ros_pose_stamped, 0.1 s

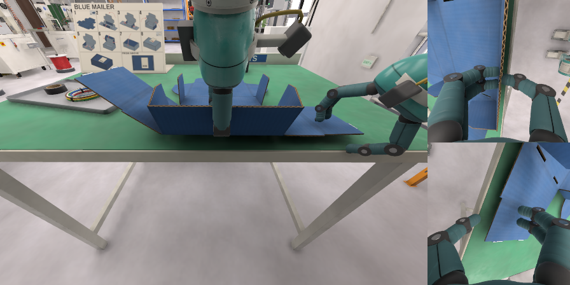R 428 -248 27, 38 21 -90, 78 44 44, 61, tips 0 -40 139, 12 39 140, -12 39 140. L 404 -11 71, 32 -2 -95, -95 1 -32, 0, tips 0 10 128, 12 -6 130, -12 -6 130. Base. Head 0 40. Camera 192 0 196, 77 0 -64, 0 -100 0
right_pose: {position: {x: 0.4277, y: -0.2477, z: 0.0271}, orientation: {x: 0.492, y: 0.841, z: 0.193, w: 0.113}}
right_gripper: {position: 0.0612}
right_thumb: {thumb_x: 0.0000, thumb_y: -0.0395, thumb_z: 0.1390}
right_index: {index_x: 0.0115, index_y: 0.0390, index_z: 0.1399}
right_middle: {middle_x: -0.0115, middle_y: 0.0386, middle_z: 0.1396}
left_pose: {position: {x: 0.4036, y: -0.0106, z: 0.0711}, orientation: {x: -0.692, y: 0.703, z: -0.122, w: 0.111}}
left_gripper: {position: 0.0000}
left_thumb: {thumb_x: 0.0000, thumb_y: 0.0096, thumb_z: 0.1285}
left_index: {index_x: 0.0115, index_y: -0.0058, index_z: 0.1304}
left_middle: {middle_x: -0.0115, middle_y: -0.0059, middle_z: 0.1302}
base: {forward: 0.0000, left: 0.0000, turn_left: 0.000}
head: {pan: 0.002, tilt: 0.697}

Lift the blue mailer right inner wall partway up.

right_pose: {position: {x: 0.4413, y: -0.2486, z: 0.0252}, orientation: {x: 0.492, y: 0.841, z: 0.194, w: 0.113}}
right_gripper: {position: 0.0670}
right_thumb: {thumb_x: 0.0000, thumb_y: -0.0449, thumb_z: 0.1405}
right_index: {index_x: 0.0115, index_y: 0.0391, index_z: 0.1394}
right_middle: {middle_x: -0.0115, middle_y: 0.0390, middle_z: 0.1396}
left_pose: {position: {x: 0.4049, y: -0.0106, z: 0.0793}, orientation: {x: -0.692, y: 0.703, z: -0.121, w: 0.111}}
left_thumb: {thumb_x: 0.0000, thumb_y: 0.0039, thumb_z: 0.1248}
left_index: {index_x: 0.0115, index_y: 0.0004, index_z: 0.1267}
left_middle: {middle_x: -0.0115, middle_y: -0.0006, middle_z: 0.1273}
base: {forward: -0.0001, left: 0.0000, turn_left: 0.000}
head: {pan: 0.004, tilt: 0.697}
